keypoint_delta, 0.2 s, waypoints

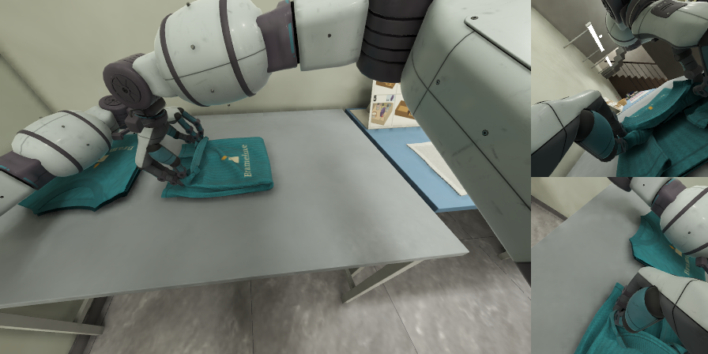R -240 368 355, 47 88 4, -88 47 -2, 0, tips 21 51 153, 29 69 155, 6 65 154. L -253 368 558, 64 77 6, -77 64 -3, 0, tips 21 -43 154, 30 -62 155, 6 -65 155. Base. Head 2 46. Camera 1224, 0 72 70, 100 0 0

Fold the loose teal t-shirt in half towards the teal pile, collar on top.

R499500500502499500502500500t503519493i500487495m501496498 L500500500503497500496502500t502480493i499515494m501506497 B500500500
